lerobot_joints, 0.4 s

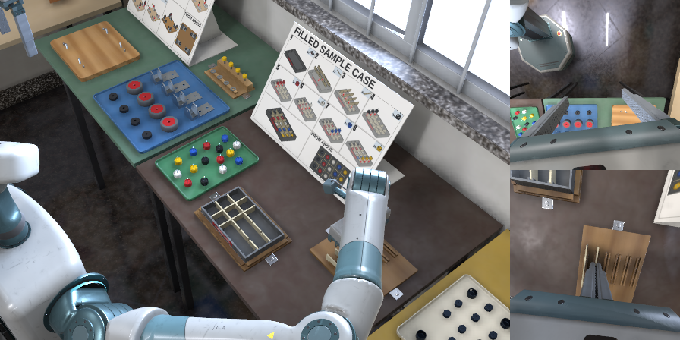R joints 129 58 -123 97 -70 89 -49, 578 -427 30, 0 1 -100, 99 -13 0, 2. L joints 14 135 6 98 138 -102 10, 352 504 276, 0 0 -100, 0 100 0, 128. Torso joints 380. Base. Camera -54 -776 1093, 47 49 -74, 71 -70 -1
{"right_j1.pos": 129.5, "right_j2.pos": 57.7, "right_j3.pos": -122.8, "right_j4.pos": 96.9, "right_j5.pos": -69.9, "right_j6.pos": 89.2, "right_j7.pos": -49.2, "right_grip.pos": 1, "left_j1.pos": 14.1, "left_j2.pos": 135.5, "left_j3.pos": 5.7, "left_j4.pos": 97.9, "left_j5.pos": 138.2, "left_j6.pos": -102.2, "left_j7.pos": 9.8, "left_grip.pos": 100, "t1.pos": 379.5, "forward.pos": 0.0, "left.pos": 0.0, "turn_left.pos": 0.0}

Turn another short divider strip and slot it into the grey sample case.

{"right_j1.pos": 130.7, "right_j2.pos": 57.1, "right_j3.pos": -121.9, "right_j4.pos": 95.7, "right_j5.pos": -68.7, "right_j6.pos": 91.3, "right_j7.pos": -50.0, "right_grip.pos": 0, "left_j1.pos": 14.1, "left_j2.pos": 135.4, "left_j3.pos": 5.6, "left_j4.pos": 97.9, "left_j5.pos": 138.2, "left_j6.pos": -102.2, "left_j7.pos": 9.8, "left_grip.pos": 100, "t1.pos": 379.6, "forward.pos": 0.0, "left.pos": 0.1, "turn_left.pos": 0.0}
